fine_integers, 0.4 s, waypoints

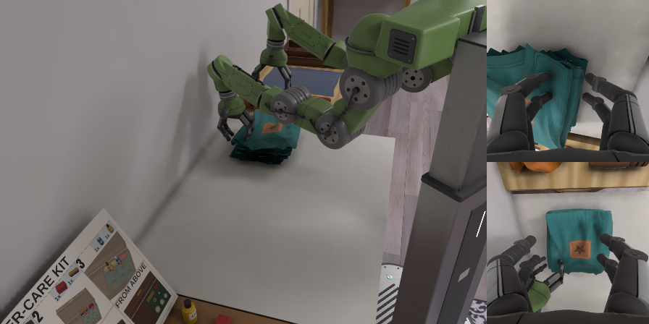R 624 98 205, 6 9 -99, -78 -62 -11, 98, tips 18 -57 147, 18 57 147, -18 57 146, -18 -57 147. L 595 266 80, -13 -11 -98, 77 61 -17, 51, tips 18 34 147, 18 -33 147, -18 -34 147, -18 33 147. Base. Camera -579 984 916, 70 -43 -57, -56 -83 -5
62356,9790,20518,-27277,13207,-225,9794,1801,-5676,14655,1842,5718,14678,-1842,5710,14632,-1842,-5691,14680,59497,26591,8046,-13323,-27559,2459,5079,1841,3353,14680,1842,-3326,14664,-1842,-3363,14690,-1842,3337,14685,0,0,0

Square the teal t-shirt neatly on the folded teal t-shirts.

62346,9787,20523,-27278,13207,-224,9800,1804,-5695,14652,1842,5709,14686,-1842,5697,14616,-1842,-5681,14688,59425,26535,7735,-13321,-27572,2444,4966,1841,3253,14680,1842,-3217,14659,-1842,-3265,14689,-1842,3237,14685,5,-3,-4
